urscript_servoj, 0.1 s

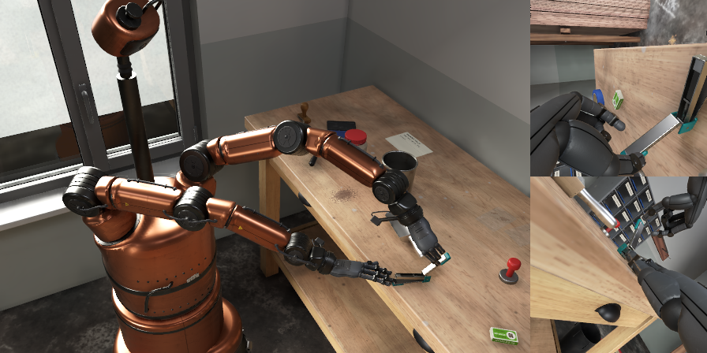R joints -50 98 -15 30 -8 -1 13, 545 443 834, 32 42 -85, 59 61 53, 23, tips 47 87 63, 23 120 81, 3 126 89, -15 121 82. L joints 38 45 21 49 -37 32 -46, 631 575 970, 14 57 -81, -97 26 2, 19, tips 13 -17 104, 13 -62 105, 5 -36 62, -8 -34 55. Torso joints 18. Camera 1251 -197 1922, -71 34 -61, 43 90 0
servoj([-0.8689, 1.7038, -0.2641, 0.5167, -0.1330, -0.0120, 0.2277]) # right
rq_move(182) # right
set_thumb([0.047, 0.087, 0.063]) # right
set_index([0.023, 0.120, 0.081]) # right
set_middle([0.003, 0.126, 0.089]) # right
set_ring([-0.015, 0.121, 0.082]) # right
servoj([0.6715, 0.7793, 0.3680, 0.8568, -0.6445, 0.5545, -0.8109]) # left
rq_move(193) # left
set_thumb([0.013, -0.017, 0.104]) # left
set_index([0.013, -0.062, 0.105]) # left
set_middle([0.005, -0.036, 0.062]) # left
set_ring([-0.008, -0.034, 0.055]) # left
set_torso([0.018])

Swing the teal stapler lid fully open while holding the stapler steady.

servoj([-0.8660, 1.6911, -0.2435, 0.5282, -0.1411, 0.0183, 0.2187]) # right
rq_move(231) # right
set_middle([0.002, 0.111, 0.101]) # right
servoj([0.6709, 0.7138, 0.3719, 1.0043, -0.6978, 0.5166, -0.6933]) # left
set_torso([0.017])
